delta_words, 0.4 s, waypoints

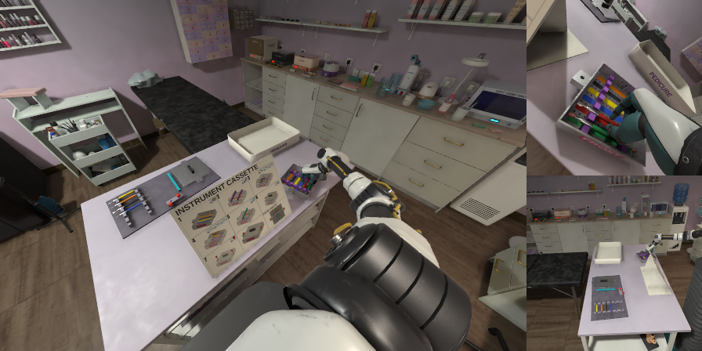R 225 684 623, 1 100 1, -81 0 58, 2, tips 15 35 124, 16 60 125, 7 45 65, -10 42 57, -21 41 52. Base. Head -40 45. Camera 712, 0 71 70, 100 0 0

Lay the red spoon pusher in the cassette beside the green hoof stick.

R right 1 up 9 open 1t500499500i500500500r500500500l501499501 B500500500
